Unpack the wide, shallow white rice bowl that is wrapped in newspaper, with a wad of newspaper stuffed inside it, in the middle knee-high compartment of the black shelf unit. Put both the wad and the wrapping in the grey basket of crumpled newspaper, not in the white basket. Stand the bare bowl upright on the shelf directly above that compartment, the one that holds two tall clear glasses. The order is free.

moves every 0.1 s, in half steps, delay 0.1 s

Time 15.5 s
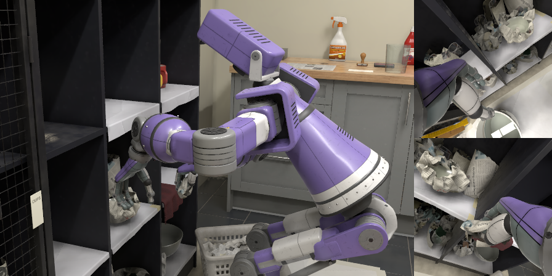C516 R484668657483598512413480545000t519549620i524558626m504550623r488550622e555637703 L457636560530595490588469465055t515488624i521418625m504418625r488417622e508577495

R564566570500514491500e572476542 L498510533502500508500t500495500m500502500r500504500
R561562569500514491500e564472537 L495518560503500514500t500487498i500507499m500504499r500506500
R561564569500514491500e560468533 L493522575505500518500t500497500i500504500m500504500
R561564569498516492500e556466531 L493522577506500519500t500496500i500503500m500503500r500506500
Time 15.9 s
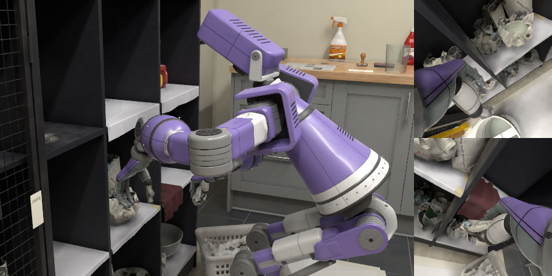C516 R498682671490599512417485554000t519549620i524558626m504550623r488550622e569632712 L456638566525596491590474465047t515483624i521422625m504420625r488421622e504579497

R561564569498514492500e550466527 L493520577506500519500t501488498i500508499m500506499
R561564569500514491500e543466524 L492522576506500519500t500497500i500504500m500504500r500504500e448520538
R561562569500514491500 L489520575506500519500t499498500i500504500m500504500r500504500
R562562571500514491500 L488518578506500519500t499502501i500502501m500503501r500504500
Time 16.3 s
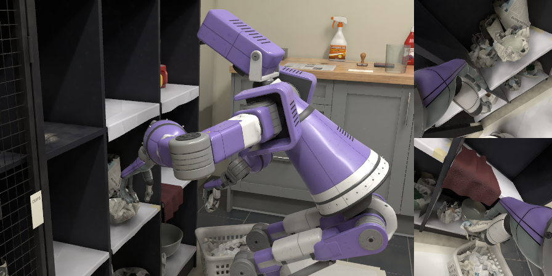C516 R511695685497599512422491562000t519549620i524558626m504550623r488550622e580626718 L454643582512599495592487464030t516473623i521429624m504426624r488427622e494583503

R561560569498514492500 L488518573505500518500m500504501
R564560570498512492500 L485516575508498518500t500496500i500502500m500501500r500502500
R568560572499508494500 L481514577508498518500t501485496i500508498m500504498
R566558573501504497500e520474512 L480514575507498517500t500500501i500501500m500501500r500502500e457530563
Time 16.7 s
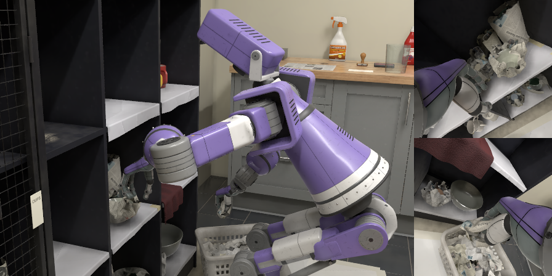C516 R524708700504599510428496569000t519549620i524558626m504550623r488550622e587620721 L450646598498600499593501464029t515474624i521431625m504430626r488431622e483589514

R565556571500502500500e517478509 L479514573507498517500t500497500i500503500m500503500e461528565
R567556570500502500500e516484505 L479514573507498517500t499506502i500498501m500501501r500502500
R569556571499502498500 L480512575507498517500t500499500i500501500m500501500
R568554569499502498500 L479512573507498517500t500494499i500503500m500501500r500501500
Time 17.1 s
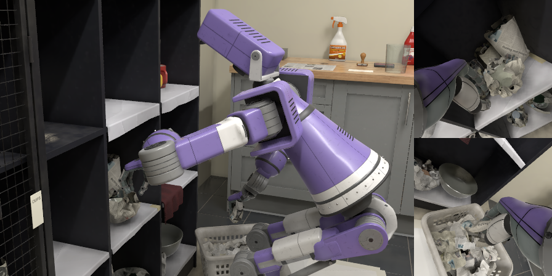C516 R538720715506599510430497571000t519549620i524558626m504550623r488550622e591615722 L446649614487599504593514466021t515470624i521435625m504432625r488433622e475596527

R567554570 L479512573507498517500t500499500i501500500
R563556568500502500500 L481512565506498515500t500503500i500499500m500502500
R556568560500504500500 L489508543504498511500t500505501
R546578545
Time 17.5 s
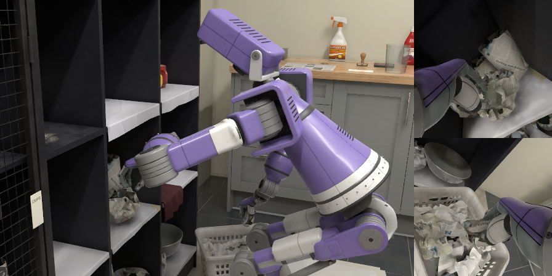C516 R552732730507599509430498572000t519549620i524558626m504550623r488550622e594616721 L441651629476597508591526468019t515468624i521435625m504433625r488434622e471603541

R526584527e481570453 L500500500
R512586514 Le496492497
R501582506t500519490
R501576502
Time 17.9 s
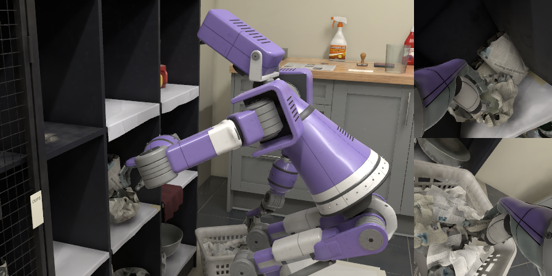C516 R558749736507599509431498573000t519549620i524558626m504550623r488550622e591630711 L440652631473596509591528469023t515472624i521434625m504435625r488434622e470604543

R500554500 L500500500
Ri496479491
R502504503502500499500
hold
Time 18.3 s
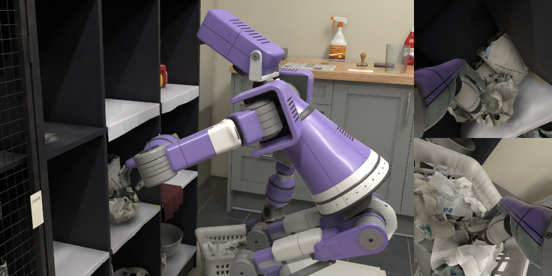C516 R558760736507599509431498573000t520549620i524558626m504550623r488550622e583642699 L440652631473596509591528469023t515472624i521434625m504435625r488434622e470603543

hold
Rt498520489
hold
hold
hold
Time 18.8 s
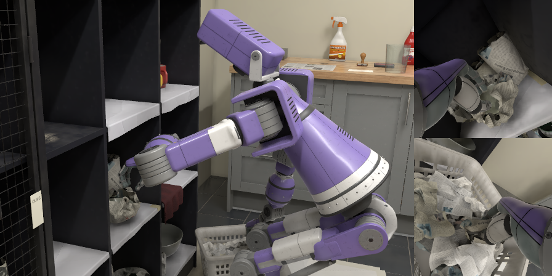C516 R558760737507599509431498573000t521549621i527558626m504549622r488550622e583642699 L440652631473596509591528469023t515472624i521434625m504435625r488434622e470603543

hold
hold
R500500500
hold
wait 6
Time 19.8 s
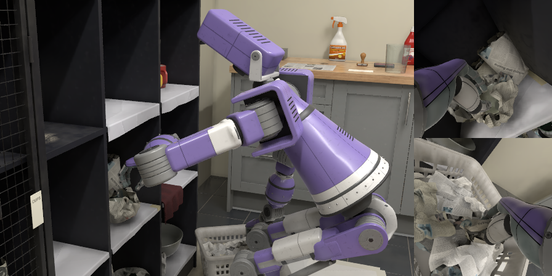C516 R558760737507599509431498573000t521549621i527558626m504549622r488550622e583642699 L440652631473596509591528469023t515472624i521434625m504435625r488434622e470603543

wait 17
Rt498519490i493480492m500497499 L495524498502506503500
Rt496504497i494490496m500508502r499510502 L491546496505512509500
Rt495474505i497514501m499529505r499525503 L493556495505512509500
Rt496455505i498529500m500542504r499542500 L495550496503508505500
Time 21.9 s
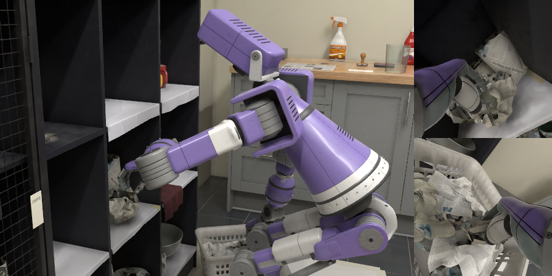C516 R558760737507599509431498573000t519549621i523559626m504549622r487551622e583642699 L439656631471595511589531466023t515472624i521434625m504435625r488434622e472605542

Rt498453504i499537499r501534498 L497548499502504503500e509518500
Rt499467499i499525498m501516499 L497546499501502502500
Rt500486498m500509498r501508498 L498540501
Rt500496499i500502500m500505499 L497536502
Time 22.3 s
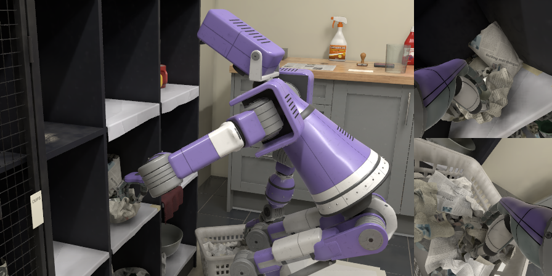C516 R558760737507599509431498573076t515501625i521594625m504590626r488593622e583642699 L438667630469594514586534463023t515472624i521434625m504435625r488434622e474610541

L495534503
L492532502t500497500i500502500m500502500r500503500
L495522498t500496500i500504500m500505500r500505500
L498514497t500496500m500504500
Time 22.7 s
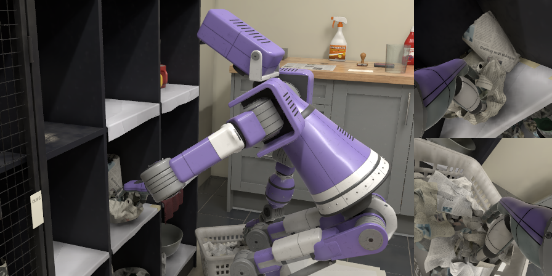C516 R558760737507599509431498573080t515499624i521594626m504594625r488595622e583642699 L437673631469594514586534463022t515471624i521434625m504435625r488434622e475613542

L499506498t500499500i500499500m499500500r500504500
Lt501488497i500505499m500502499r500504500
L500500500t502479492i500511496m500506497r500504500
Lt503473489i499515495m501508497
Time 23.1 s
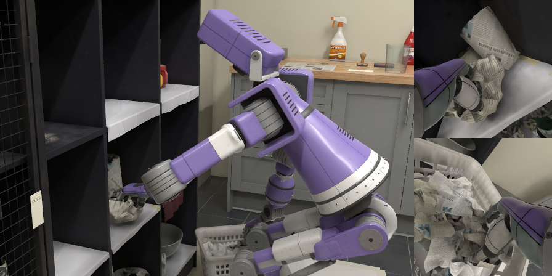C516 R558760737507599509431498573080t515499624i521594626m504594625r488595622e583642699 L437675630469594514586534463014t515466624i521437625m504438625r488440622e476614542

Lt503476488i499513495m500508497r500505498
hold
Li500513495
Li500514495m501505499
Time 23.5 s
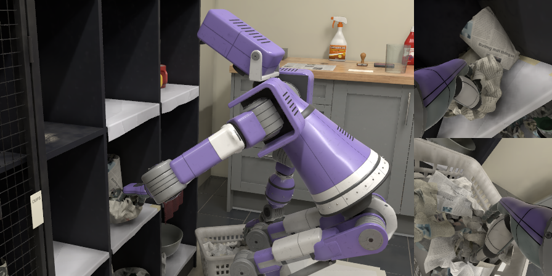C516 R558760737507599509431498573080t515499624i521594626m504594625r488595622e583642699 L437675630469594514586534463000t516457621i520442624m504444623r487441621e476614542

Lt502478489
Li499515494
Lt502477489m500506498
hold
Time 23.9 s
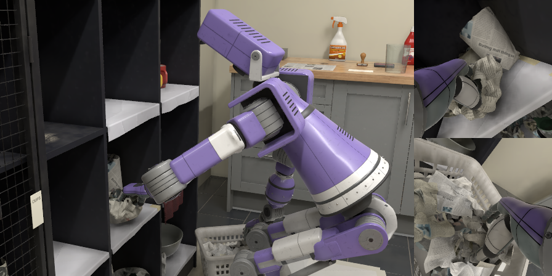C516 R558760737507599509431498573080t515499624i521594626m504594625r488595622e583642699 L437675630469594514586534463000t517457622i520442624m505445624r487442621e476614542

hold
Lt502476488i501516494
hold
hold
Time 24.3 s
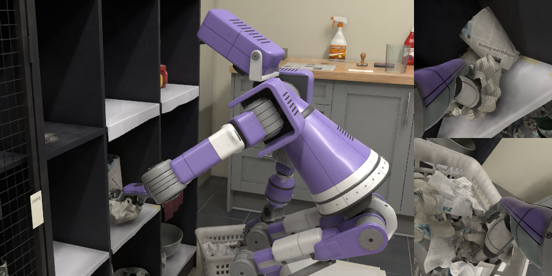C516 R558760737507599509431498573080t515499624i521594626m504594625r488595622e583642699 L437675630469594514586534463000t517457622i520442624m504445624r487442621e476614542

hold
hold
hold
hold
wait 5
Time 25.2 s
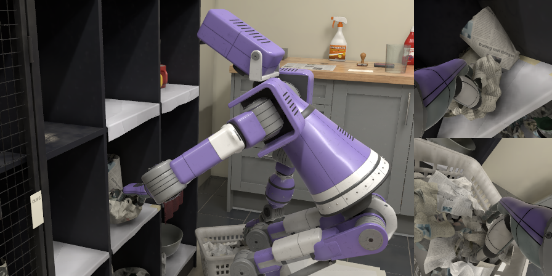C516 R558760737507599509431498573080t515499624i521594626m504594625r488595622e583642699 L437675630469594514586534463000t517457622i522443625m504445624r487442621e476614542

hold
hold
hold
hold
hold
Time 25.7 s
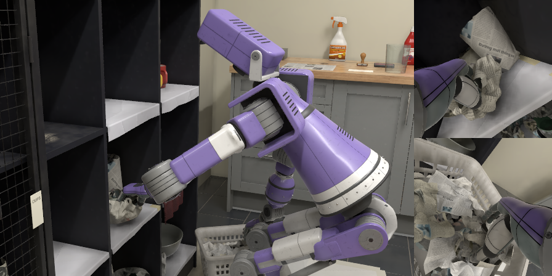C516 R558760737507599509431498573080t515499624i521594626m504594625r488595622e583642699 L437675630469594514586534463000t517457622i522443625m504445624r487442621e476614542

hold
hold
hold
hold
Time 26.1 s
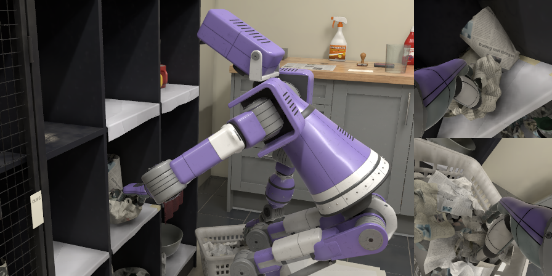C516 R558760737507599509431498573080t515499624i521594626m504594625r488595622e583642699 L437675630469594514586534463000t517457622i522443625m504445624r487442621e476614542

hold
hold
hold
hold
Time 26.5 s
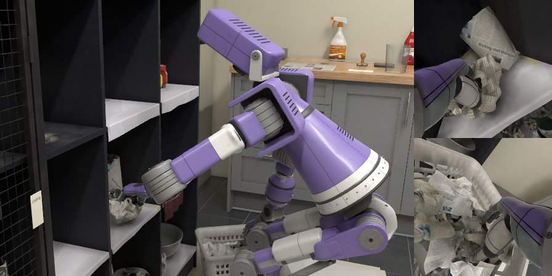C516 R558760737507599509431498573080t515499624i521594626m504594625r488595622e583642699 L437675630469594514586534463000t517457622i522443625m504445624r487442621e476614542

hold
hold
hold
hold
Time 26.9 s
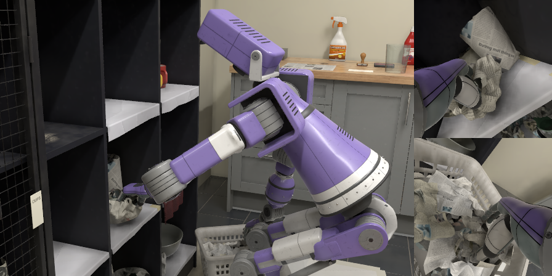C516 R558760737507599509431498573080t515499624i521594626m504594625r488595622e583642699 L437675630469594514586534463000t517457622i522443625m504445624r487442621e476614542

hold
hold
hold
hold
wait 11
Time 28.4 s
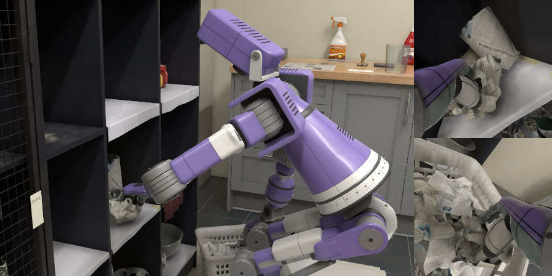C516 R558760737507599509431498573080t515499624i521594626m504594625r488595622e583642699 L437675630469594514586534463000t517457622i522443625m504445624r487442621e476614542

hold
hold
hold
hold
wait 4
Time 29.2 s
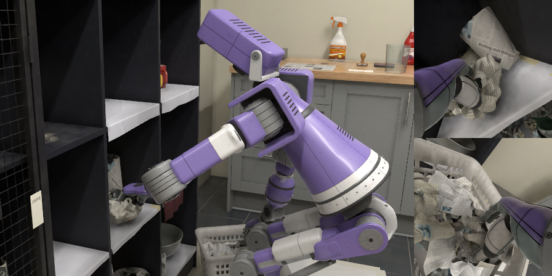C516 R558760737507599509431498573080t515499624i521594626m504594625r488595622e583642699 L437675630469594514586534463000t517457622i522443625m504445624r487442621e476614542

hold
hold
hold
hold
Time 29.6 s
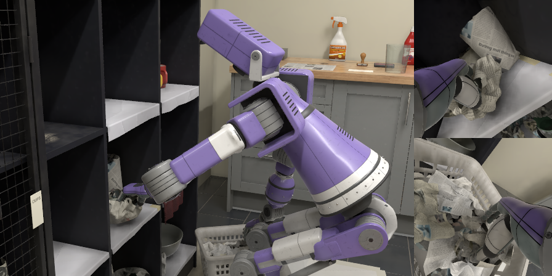C516 R558760737507599509431498573080t515499624i521594626m504594625r488595622e583642699 L437675630469594514586534463000t517457622i522443625m504445624r487442621e476614542

hold
R497470499 L498484501499500498500e491484500
R496440497 L497466502498500497500
R494420497 L497452502498500497500
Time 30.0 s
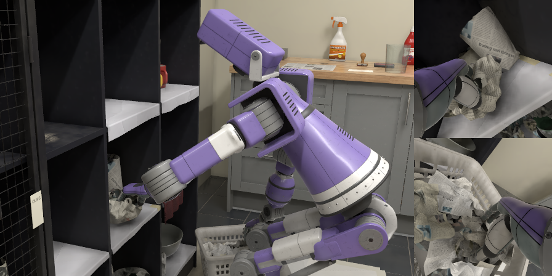C516 R558759736507599509431498573080t515499624i521594626m504594625r488595622e585640701 L437674630469594514586534463000t517457622i522443625m504445624r487442621e475613542

R485414485 L497446502501500493500i498517493m500507497
R473408476e521420566 L495440503504498491500
R459416459e504434553 L491434505509498488500
R447434445 L492438502515496485500
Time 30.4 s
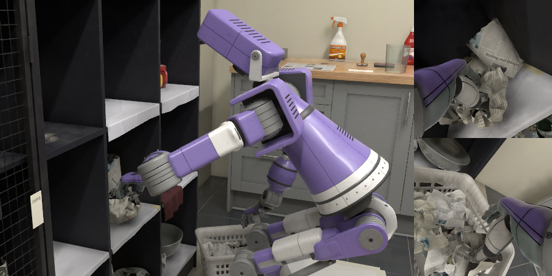C516 R554738733507599510431498573080t515499624i521594626m504594625r488595622e593621718 L436662631475596515589529464000t517455621i519441625m504445624r487443621e472606540

R435448438 L495446503518492483500e496472484
R429454434 L498458501523488483500e500480484
R425454432 L498464501525486484500
R427454431500498500500 L500470500528484484500
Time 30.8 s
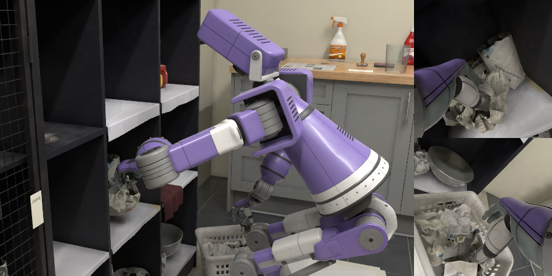C516 R542729722507599510431498573080t515499624i521594626m504594625r488595622e592619720 L436653632484596525593523471000t517455621i519441625m504445624r488443621e472602538

R430452432 L500472500530482483500
R433452432499496503500 L501472502530482483500
R435450433500492504500e475516496 L500474500528484484500
R437448437500488504500 L503474501528484484500
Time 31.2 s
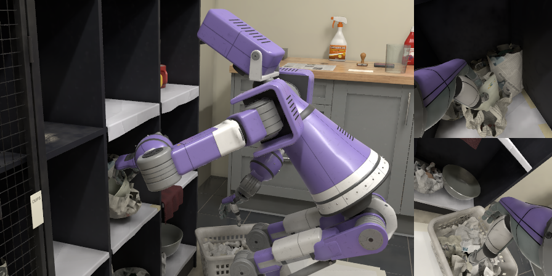C516 R528719708506599510430498572080t515499624i521594626m504594625r488595622e588622719 L436647633491590542598516487000t517455621i519440625m504446624r488444621e474602534

R440446437498486505500 L503472501527484483500
R440444437499486507500 L503470501529484482500e506496485
R443444438500486509500 L504464503529484482500
R443444438499486507500 L506460503528486480500
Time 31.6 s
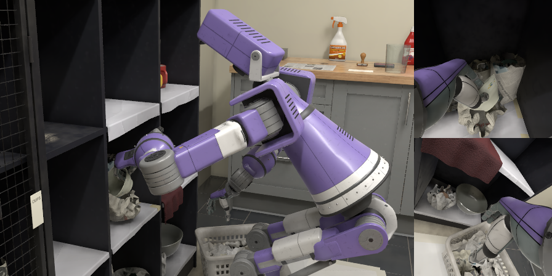C516 R515707694501599510424495565080t515499624i521594626m504594625r488595622e583625718 L437641633496581559600504501000t517455621i519440625m504446624r488444620e476603530

R443444438499488507500e463520486 L506458503528486480500
R445448442501488506500 L506458503528486480500
R466468464500492504500 L507458505528486480500
R488488486 L507462505524488482500
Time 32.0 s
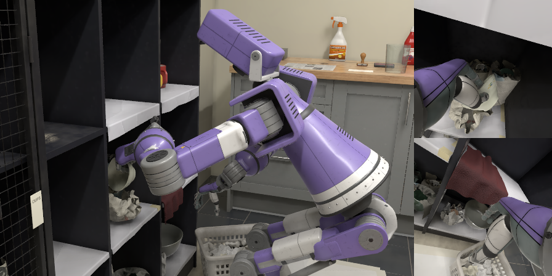C516 R503696682495599510419490558080t515499624i521594626m504594625r488595622e576629715 L438632635500568574599489511000t517455621i519440625m504446624r488445620e477602528

L504476503515492489500
hold
L500498500
L500498500500500500500
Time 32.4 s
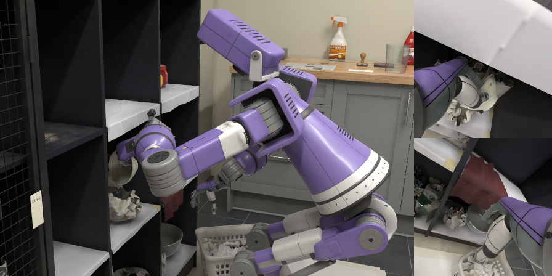C516 R501694680494599510418490557080t515499624i521594626m504594625r488595622e575630715 L439627636501559581597479515000t517455621i519440626m504446624r488445620e477602527

hold
Lt502477488i501520492
hold
hold
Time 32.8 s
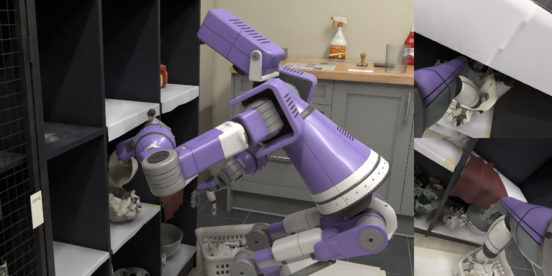C516 R501694680494599510418490557080t515499624i521594626m504594625r488595622e575630715 L439627636501559581597478515000t517454621i519440626m504446624r488445620e477602527

hold
hold
hold
hold
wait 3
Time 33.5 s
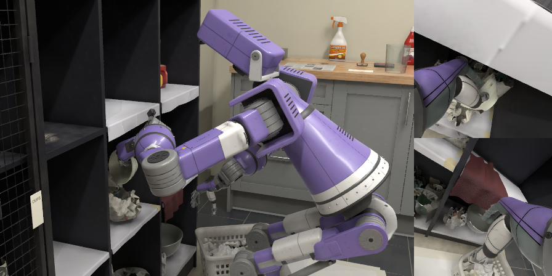C516 R501694680494599510418490557080t515499624i521594626m504594625r488595622e575630715 L439627636501559581597478515000t518454621i520440626m504446624r488445620e477602527

hold
hold
hold
hold
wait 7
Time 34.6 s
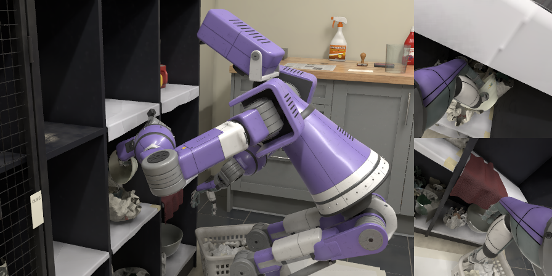C516 R501694680494599510418490557080t515499624i521594626m504594625r488595622e575630715 L439627636501559581597478515000t518454621i520440626m504446624r488445620e477602527

Lt500478488i499521491
hold
hold
hold
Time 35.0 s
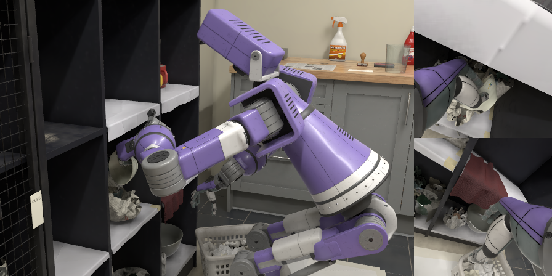C516 R501694680494599510418490557080t515499624i521594626m504594625r488595622e575630715 L439627636501559581597478515000t517454621i517440626m504446624r488445620e477602527

hold
hold
hold
hold
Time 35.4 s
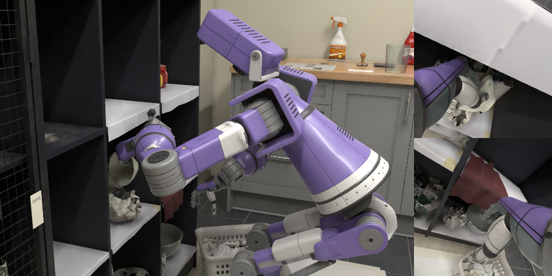C516 R501694680494599510418490557080t515499624i521594626m504594625r488595622e575630715 L439627636501559581597478515000t517454621i517440625m504447624r488445620e477602527

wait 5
Lt500478488m501505498
hold
hold
L522488461497514504500
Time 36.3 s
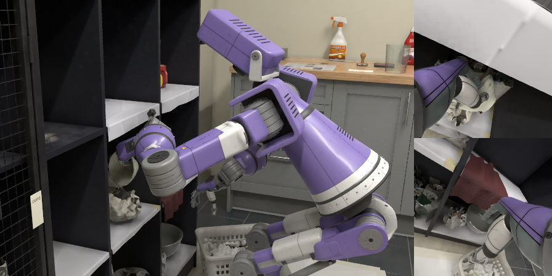C516 R501694680494599510418490557080t515499624i521594626m504594625r488595622e575630715 L439627636501559581597478515000t517454621i517440625m504446624r488445620e477602527

L544476423492530507500
L555468401490538508500
L555468405490540508500
L552462409489540509500
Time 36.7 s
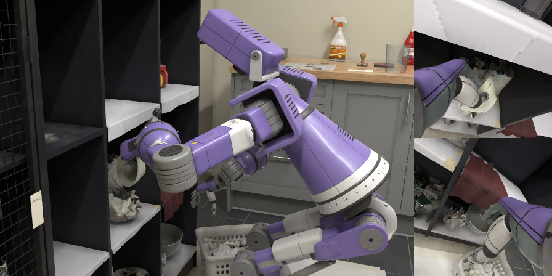C516 R501694680494599510418490557080t515499624i521594626m504594625r488595622e575630715 L448622621514564576598483496000t517454621i517440625m504446624r488445620e485594513

L551452414490538510500
L548436423490536515500
L548424430490534519500
L546414438488534520500
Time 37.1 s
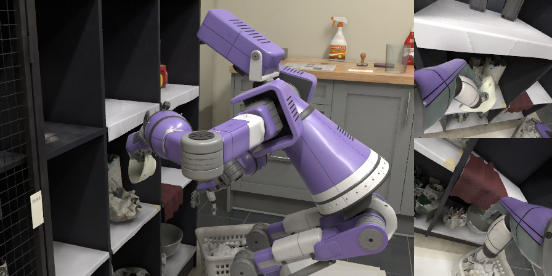C516 R501695680494599510418490557080t515499624i521594626m504594625r488595622e575630715 L458612603526571565596490473000t517454621i517440625m504446624r488445620e501581498

L542408444487534521500
L535406453489530525500
R498496497 L529408466492526527500
R482478476501496502500 L523412476494522531500
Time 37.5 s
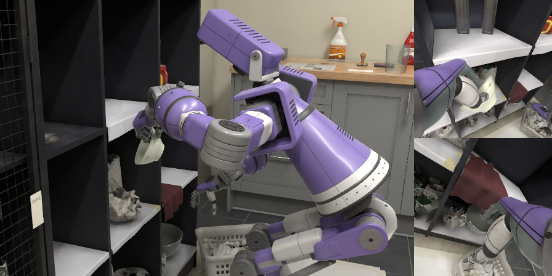C516 R501694680494599510418490557080t515499624i521594626m504594625r488595622e575630715 L466594592526581553588503454000t517454621i517440625m504446624r488445620e514573492

R464458451500492504500 L516416484496520534500t499478489i503522491m500505498
R455448440500490504500 L513418490497518536500
R456448437500490504500e450524473 L509422495497516536500
R457448439501492506500e444522469 L501434502498514538500
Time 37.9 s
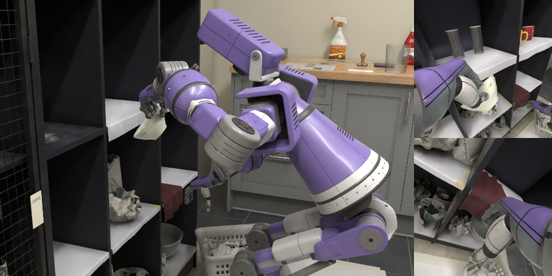C516 R493685669491599509415487551080t515499624i521594626m504594625r488595622e567635710 L469576589509588547577524441000t517454622i518440626m503446625r488445620e516571492

R454446438501490506500 L493446508498514538500
R451448440500490504500 L488462511498512538500
R446446441501490506500r500499500 L486472512497510540500
R444446444501488506500 L484478513497510540500
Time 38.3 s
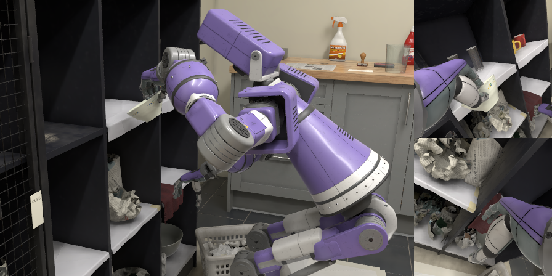C516 R484675658487599509413484546080t515499624i521594626m504594625r488595622e559638704 L467568590492589546564539434000t517454622i518440626m503446625r488444620e513571493

R443448447501486506500t500501500i500501500e435500470 L483480514499510539500
R440450453501484506500i500499500m500499500e435492474 L481484515498510538500
R436448455500484509500r500499500e437490473 L477488517498508538500
R434450456500484509500t500505500i500498500m500498500e440488474 L464490525499506530500
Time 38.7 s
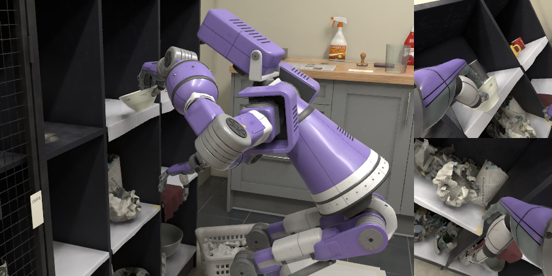C516 R472664647481598509409479537079t515500624i521594626m504594625r488594622e545639697 L462564593471585545546553429000t517454622i518440626m503446625r488444620e512571493

R433450457500484509500t500501500r500499500e440484474 L446492535499506523500
R433450457502484508500t500504500i500499500e441480473 L424500549501504513500e422508541
R435452461502484508500t500499500i500499500r500499500e445478476 L412508556e415508552
R434450459500482509500 L405514560e413510562
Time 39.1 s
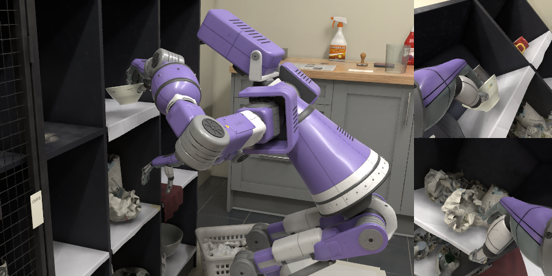C516 R458654638475596508407474526075t515503624i521593626m504592625r488593622e533636691 L449563602461580545536559427000t517454622i518440626m503446625r488444621e501573498

R437454462499484507500 L409522558e424516561
R461470476500490504500 L433534540t499478488i502521491m501506497r500503499e454514541
R486488492 L461542520e484516516
L481538506e500514500
